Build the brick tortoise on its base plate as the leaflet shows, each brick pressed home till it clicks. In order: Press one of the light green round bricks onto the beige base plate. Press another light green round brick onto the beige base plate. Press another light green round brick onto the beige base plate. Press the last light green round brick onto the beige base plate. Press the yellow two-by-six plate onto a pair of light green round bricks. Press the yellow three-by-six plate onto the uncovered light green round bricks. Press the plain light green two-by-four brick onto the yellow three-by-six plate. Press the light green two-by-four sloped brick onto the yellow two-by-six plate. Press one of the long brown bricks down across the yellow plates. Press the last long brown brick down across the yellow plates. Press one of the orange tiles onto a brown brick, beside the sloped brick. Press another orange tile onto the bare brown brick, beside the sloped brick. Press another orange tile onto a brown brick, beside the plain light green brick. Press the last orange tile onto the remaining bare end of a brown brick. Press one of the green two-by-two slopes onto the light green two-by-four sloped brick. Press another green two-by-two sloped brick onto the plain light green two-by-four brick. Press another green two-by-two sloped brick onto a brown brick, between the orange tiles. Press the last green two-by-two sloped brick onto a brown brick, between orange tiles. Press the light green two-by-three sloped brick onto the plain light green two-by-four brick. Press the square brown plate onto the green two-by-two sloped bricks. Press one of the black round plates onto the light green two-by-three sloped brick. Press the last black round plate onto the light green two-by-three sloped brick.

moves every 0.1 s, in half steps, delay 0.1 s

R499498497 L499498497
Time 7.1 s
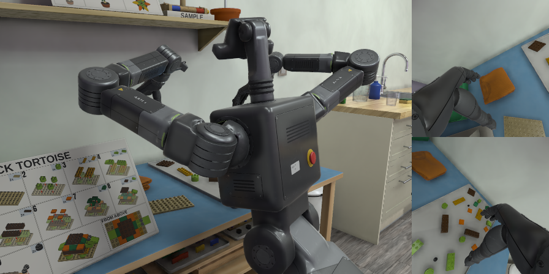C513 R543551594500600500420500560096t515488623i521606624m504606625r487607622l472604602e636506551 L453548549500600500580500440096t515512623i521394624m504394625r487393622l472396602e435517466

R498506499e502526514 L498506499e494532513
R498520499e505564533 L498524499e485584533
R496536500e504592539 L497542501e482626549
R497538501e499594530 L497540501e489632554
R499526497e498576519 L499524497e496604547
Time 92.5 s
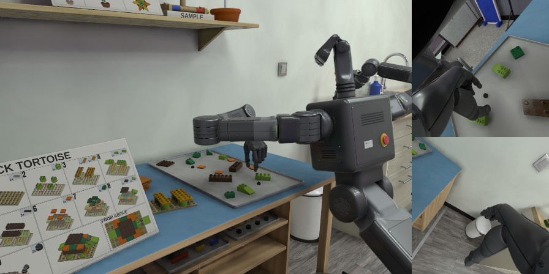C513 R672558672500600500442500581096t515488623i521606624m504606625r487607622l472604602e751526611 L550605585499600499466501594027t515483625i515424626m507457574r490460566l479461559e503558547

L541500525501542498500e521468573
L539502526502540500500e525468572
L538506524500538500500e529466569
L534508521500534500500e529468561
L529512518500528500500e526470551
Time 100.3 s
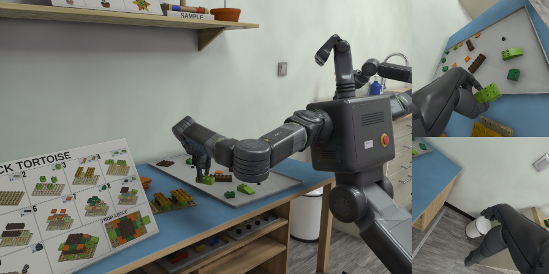C513 R672558672500600500442500581096t515488623i521606624m504606625r487607622l472604602e751526611 L499604550500600500461500408015t515475624i515435625m507456563r490457556l478458551e532563470

L479500489500474500500
hold
hold
hold
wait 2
L503500503
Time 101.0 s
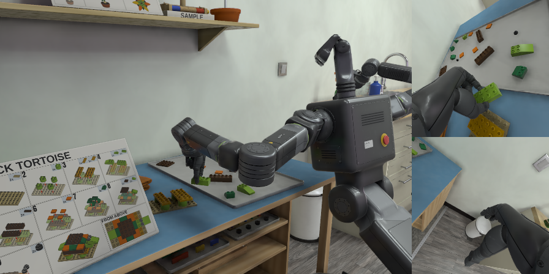C513 R672558672500600500442500581096t515488623i521606624m504606625r487607622l472604602e751526611 L496604548500600500475500403015t515475624i515435625m507456563r490457556l478458551e535565467

hold
hold
hold
L486498493500484500500
L474498486500468500500
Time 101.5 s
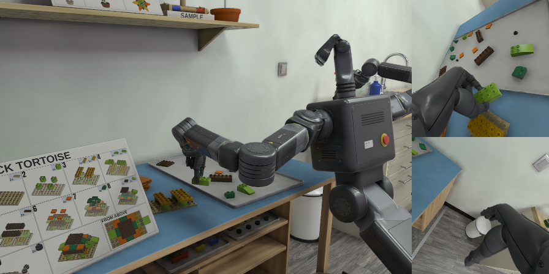C513 R672558672500600500442500581096t515488623i521606624m504606625r487607622l472604602e751526611 L496604548500600500475500403015t515475624i515435625m507456563r490457556l478458551e535565467

L466498479500458500500
L468498479500458500500
L466498479500458500500
L467500481500460500500e516506490
L469500481500460500500e518506490
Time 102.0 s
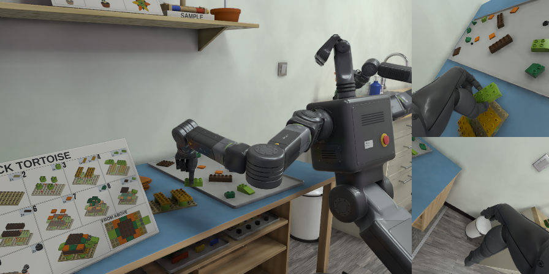C513 R672558672500600500442500581096t515488623i521606624m504606625r487607622l472604602e751526611 L488604543500600500509500400015t515475624i515435625m507456563r490457556l478458551e540565464

L469502483500460500500e516504490
L474504484498464500500e511498493
L476508487498470500500e511502493
L483512490500478502500e507498496
L486514493500484500500e505498497
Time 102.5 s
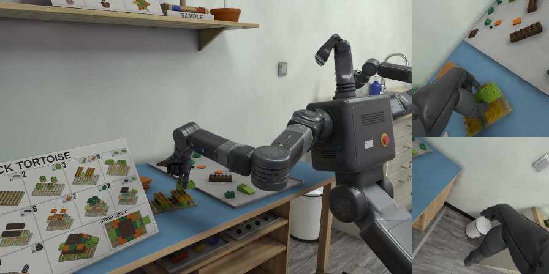C513 R672558672500600500442500581096t515488623i521606624m504606625r487607622l472604602e751526611 L481606538500600500538500408015t515475624i515435625m507456563r490457556l478458551e543566462

L493508497500490500500e505500497
hold
hold
hold
hold
L497506505
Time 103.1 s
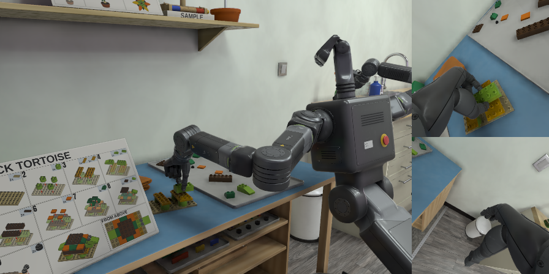C513 R672558672500600500442500581096t515488623i521606624m504606625r487607622l472604602e750526611 L480607538500600500544500410015t515475624i515435625m507456563r490457556l478458551e544566462

L495512505
L497512505
L499506504
L501504504
L500504502
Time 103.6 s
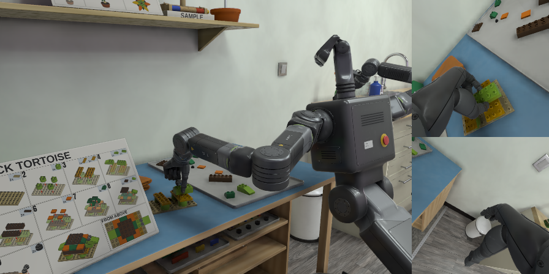C513 R672558672500600500442500581096t515488623i521606624m504606625r487607622l472604602e750526611 L480609538500600500544500410015t515475624i515435625m507456563r490457556l478458551e543566462

L500508502
L499510502
L499512502
L499518502
L498522500
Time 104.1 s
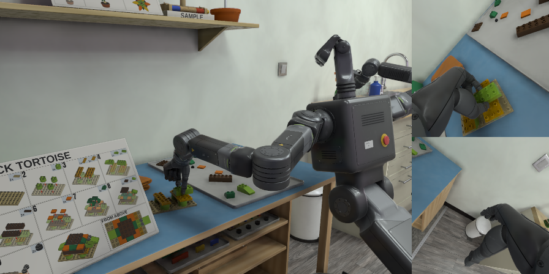C513 R672558672500600500442500581096t515488623i521606624m504606625r487607622l472604602e750526611 L480610538500600501544501410015t515475624i515435625m507456563r490457556l478458551e543566462

L500524500
L500524500
hold
L500520500498500499500
hold
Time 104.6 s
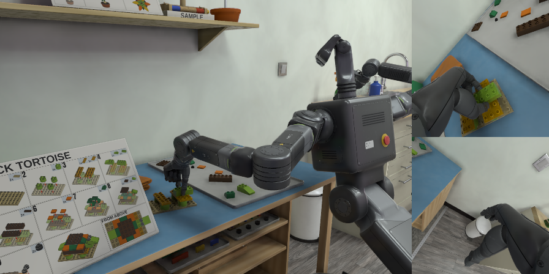C513 R672558672500600500442500581096t515488623i521606624m504606625r487607622l472604602e750526611 L480611538499600501544501410015t515476624i515436625m507456563r490457556l478458551e543565462

hold
L498522499501500496500t504461484i507536482
L498524499501500494500t505460483i508537481
L498524499501500494500
hold
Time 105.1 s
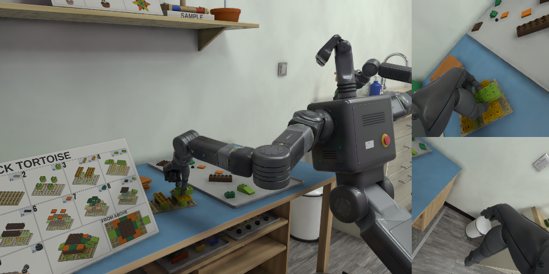C513 R673558672500600500442500581096t515488623i521606624m504606625r487607622l472604602e750526611 L480611538501600501544501410015t515476624i515436625m507456563r490457556l478458551e543565462

hold
L498528499501502496500
L497530497503502495500
hold
hold
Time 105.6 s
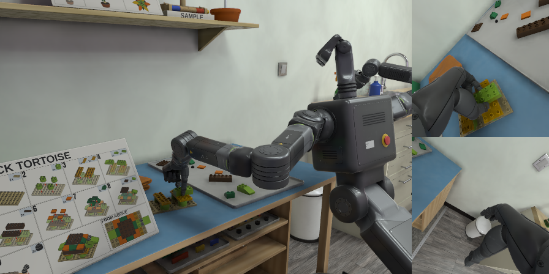C513 R673558672500600500442500581096t515488623i521606624m504606625r487607622l472604602e750526611 L480611538503600503544501410015t515476624i515436625m507456563r490457556l478458551e542565463

hold
L498514499t502478494i504520493
L500502498500500498500t500499500i500500501
L500498498t500501500i500499500
L500496498t499501500i499498500
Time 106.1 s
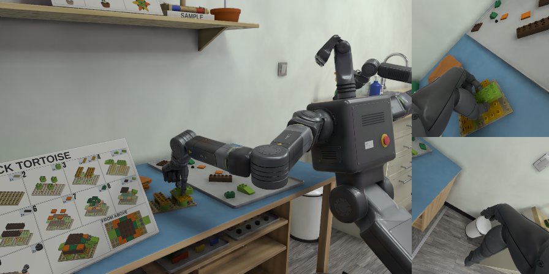C513 R672558672500600500442500581096t515488623i521606624m504606625r487607622l472604602e750526611 L479611538504600502544500410017t516477624i516435626m507456563r490457556l478458551e542565463

L500488498t500501499i500499499
L500478500t500502500i500498500
L500472502t500507500i500491500m500501504r500500503l501502502e500504500
L500474502t500505500i500490500m500501506r500501504l500501503
L499482502t500503500i500493500m499500507r500502507l501502506
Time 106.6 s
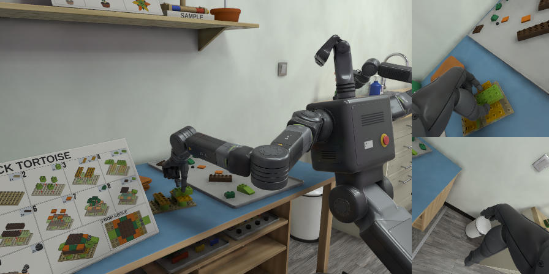C513 R672558672500600500442500581096t515488623i521606624m504606625r487607622l472604602e751526610 L479607538504600503544501410025t515482624i515429625m507456565r490458557l478459552e543565462

L499490502t500495500i500504500m499500508r500502508l500502507
L500490502497500503500t500489500i500511500
L500486500494500508500t500487500i500512500
Lt500489500i501512500
Lt500490500i501510500
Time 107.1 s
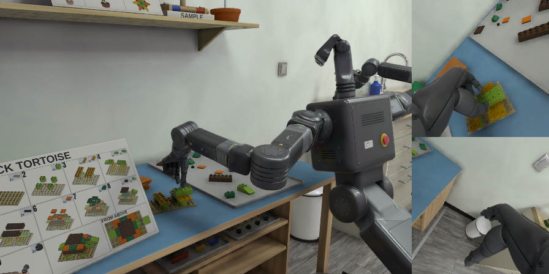C513 R672558672500600500442500581096t515488623i521606624m504606625r487607622l472604602e751526611 L479604538501600500544500410012t515473624i515435625m506457574r490460566l478461559e543565462

L499502502t500491500i500505500
L499504502t500499500i500504499
L499504502t501487495i502516494m500500498r500500498l501499498
L500504502t500498500i500501500m500500501r499500500l501500500
Lt501489497i502509497m500500499r500500499l501500499
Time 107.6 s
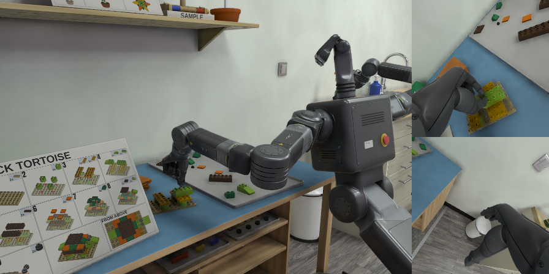C513 R672558672500600500442500581096t515488623i521606624m504606625r487607622l472604602e751526611 L479604538501600500544500410000t516461622i517449623m506457573r490460565l479461559e543565462

L500502502t501487496i502510496m500500497r500500497l500500497
L499502502t499503501i499497501m500500501r500500501l500500501
L499504502t500501501i499499501m500500499r500500499l500499500
L500506502t500504502i499495502m500500503r500500502l500500503
L500510502t500502501m500500501r500500501l500500501
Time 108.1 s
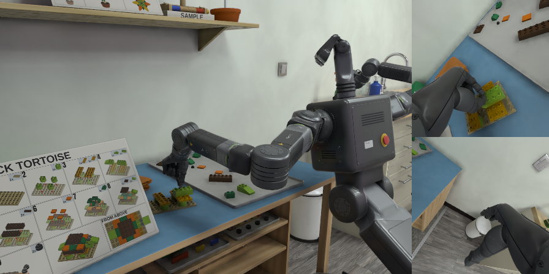C513 R672558672500600500442500581096t515488623i521606624m504606625r487607622l472604602e751526611 L479605538501600500544500410000t515461624i516446625m506457573r490460565l479461558e543565462

L500512502
L499512502
L500514500
L498520500
L498524500
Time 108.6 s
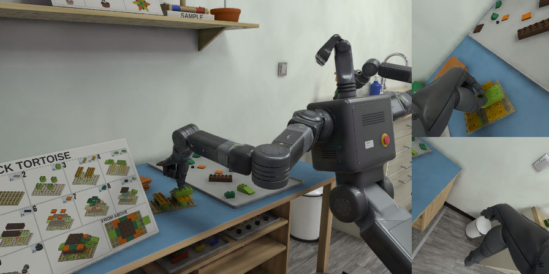C513 R672558672500600500442500581096t515488623i521606624m504606625r487607622l472604602e751526611 L479606538500600500544500410000t515463624i516444626m506457574r490460566l478461559e543565462

L498528500
hold
hold
L498528499500500500500
hold
Lt501498500
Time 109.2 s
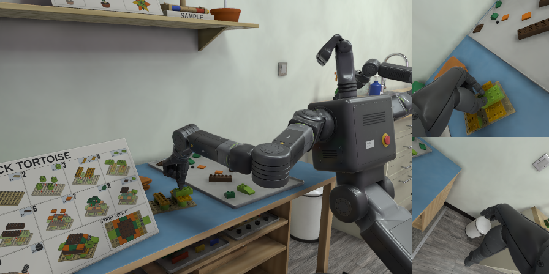C513 R672558672500600500442500581096t515488623i521606624m504606625r487607622l472604602e750526611 L479606538500600500544500410000t515464624i516444626m506457574r490460566l478461559e542564462

L498520499
L498504499e504506499
L498494500e504506499
L500490500e504504499
L507482503500502502500e507506496
L516474507500508500500e500500500
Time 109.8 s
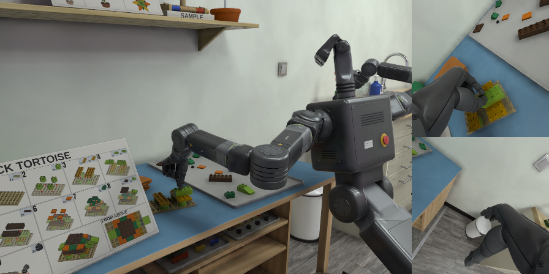C513 R672558672500600500442500581096t515488623i521606624m504606625r487607622l472604602e750526611 L479606538500600500544500410000t516462624i516444626m506457574r490460566l478461559e542565462

L528474514500516500500t499506500i499495500e502504500
L538480520500526500500t500512500i499489500
L549490523500532500500t500517500i499484500
L556492528500538500500t500516500i499484500
L562498529500538500500
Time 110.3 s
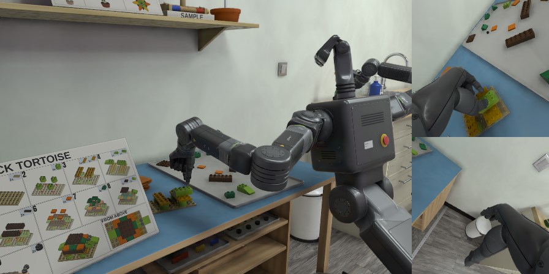C513 R672558672500600500442500581096t515488623i521606624m504606625r487607622l472604602e750526611 L486601541500600500529500404011t515472624i516434626m506457574r490460566l478461559e543566462

L564500528500540498500
L562500529500540498500
L560500529500540498500e491506504
L562500529500540500500e490506509
L563500530500540500500e486502509
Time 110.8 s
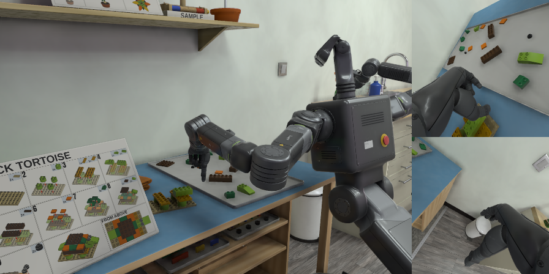C513 R672558672500600500442500581096t515488623i521606624m504606625r487607622l472604602e750526611 L502601547500600500496500400027t515482624i515424626m506457574r490460566l478461559e542566463

L562500529500540498500e482496510
L562500529500540498500e480496513
L562498529500540500500
L563500530500540500500
L560500529500540498500
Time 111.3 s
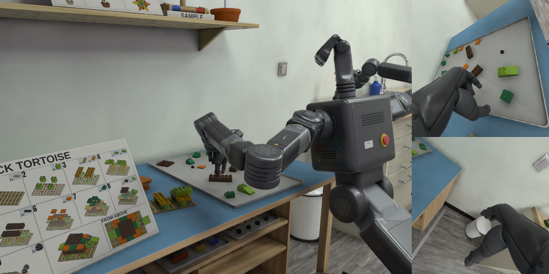C513 R672558672500600500442500581096t515488623i521606624m504606625r487607622l472604602e751526611 L517601554499600500462500407027t515483624i515424626m506457574r490460566l478461559e538565465

L560500529500540498500
L562502529500538498500
L560506527500538500500
L553516523500534500500
L540530519502526500500
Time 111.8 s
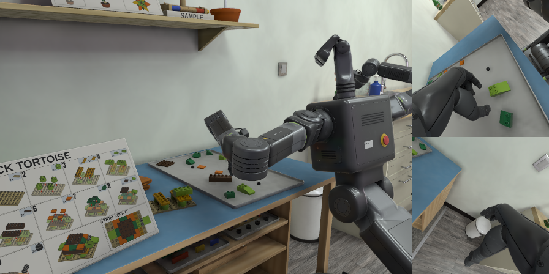C513 R672558672500600500442500581096t515488623i521606624m504606625r487607622l472604602e750526611 L532601561500600500434499425027t515483624i515424626m506457574r490460566l478461559e530562471

L526540512501516498500
L510540506e491500506
L500528502500502500500e497502503
L498514500e498502500
Le502500500
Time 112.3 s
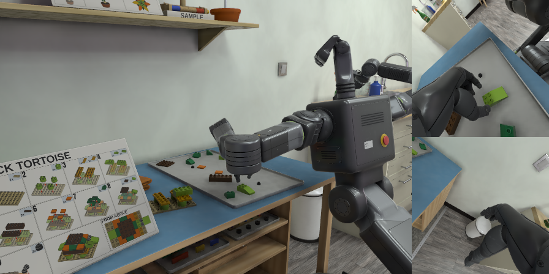C513 R672558672500600500442500581096t515488623i521606624m504606625r487607622l472604602e750526611 L538609563500600500425500434027t515483624i515424626m506457574r490460566l478461559e527560474

hold
hold
L499514502
L498530500
L500536500
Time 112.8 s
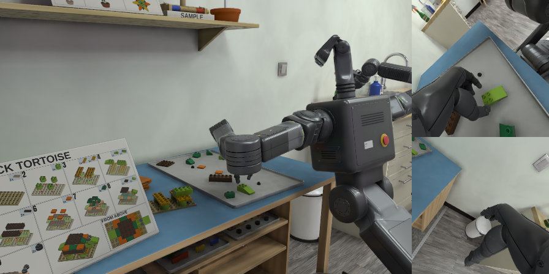C513 R672558672500600500442500581096t515488623i521606624m504606625r487607622l472604602e750526611 L538611563500600500425500434027t515483624i515424626m506457574r490460566l478461559e527560474

L500530500t500497500i500504500
L500520500t500495500i500506500
L499510502t500495500i500506500
L499504502t500495500i500507500
Lt500496500i500507500
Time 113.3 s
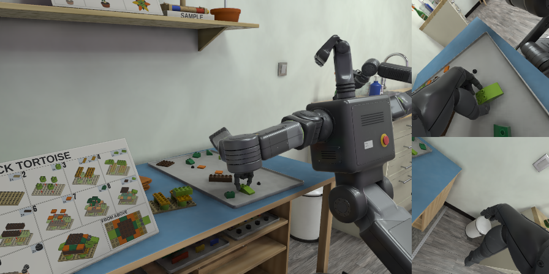C513 R672558672500600500442500581096t515488623i521606624m504606625r487607622l472604602e750526611 L538617563500600500425500434021t515479624i515428626m506457574r490460566l478461559e526559474

Lt500496500i500507500
L500498500t500500499i500503499
Lt501488497i502514496m500500499r500500499l501500499
L500496500t502475492i504525490m500500497r500500497l501500497
L500492502t504465488i506532486
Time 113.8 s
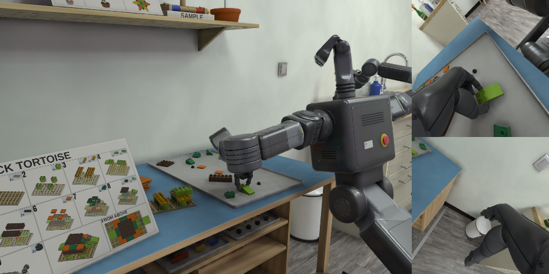C513 R672558672500600500442500581096t515488623i521606624m504606625r487607622l472604602e750526611 L538617563500600500425500434016t515477624i515434626m506457574r490460566l479461559e526559474

L500486502m500500497r500500497
L498474500m500500497r500500497l501500498
L498458500t503467487m500500497l501500498
L499438502500498500500m500500497r500500497l500500498e501508498
L497426505500494500500m500500497r500500497l500500498e502510501
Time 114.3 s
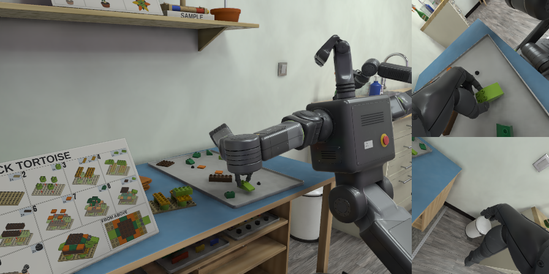C513 R672558672500600500442500581096t515488623i521606624m504606625r487607622l472604602e750526611 L538611563500600500425500434014t515475624i515435625m506456569r490460561l479461555e527560474

L490436509500480498500
L480458513500468498500i506532486m500500497r500499498l500499498
L475480516498460499500
L475490518500458500500
L475494518500458500500t503468488m500499498r500499499l500499499
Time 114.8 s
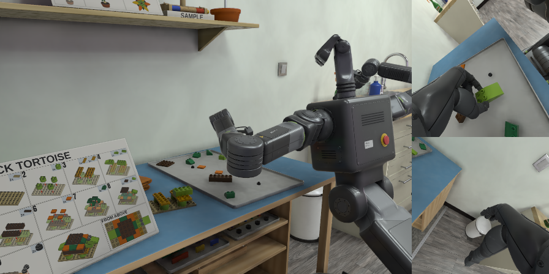C513 R672558672500600500442500581096t515488623i521606624m504606625r487607622l472604602e751526611 L535600565500600500438500421014t515474624i515435625m506456565r490460558l479460553e528561473

L475496516500458500500
L475498516500458500500
L477498516500458502500m500499499r499499499l500499499e503504497
L477498516500458502500e503506497
L475500516500460500500e500504498
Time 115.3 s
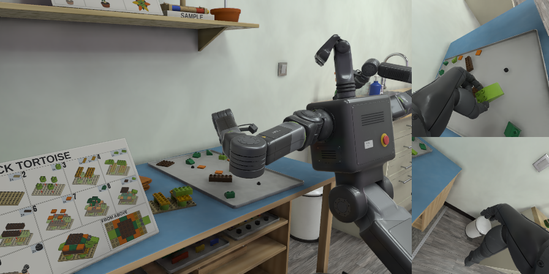C513 R672558672500600500442500581096t515488623i521606624m504606625r487607622l472604602e751526611 L529599569500600500470500405015t515474624i515435625m506455563r490459557l478459552e529561471

L475500516500460500500r500498499
L477500514500458500500
L477498514500458500500
L477498514500458500500
L477500514500458500500
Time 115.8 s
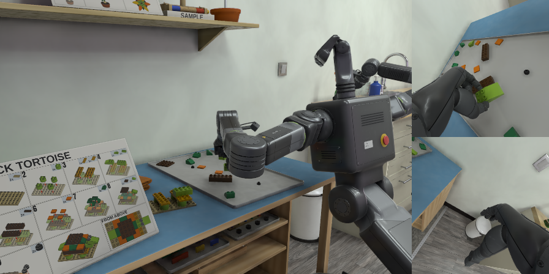C513 R672558672500600500442500581096t515488623i521606624m504606625r487607622l472604602e750526611 L523599572500600500505500400015t515474624i515435625m506455562r490457556l478458551e529561472

L477500514500458500500
L474500512500458500500
L474498512500458500500
L476498512500458500500
L476498512500458500500
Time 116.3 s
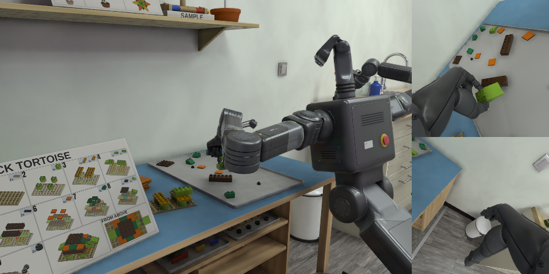C513 R672558672500600500442500581096t515488623i521606624m504606625r487607622l472604602e750526611 L517599575501600500540500408015t515474624i515435625m506455562r490457556l478458551e526559475

L476500512500458502500
L476500510498458500500
L476500510498458500500
L476498510500458500500
L476498510500458500500
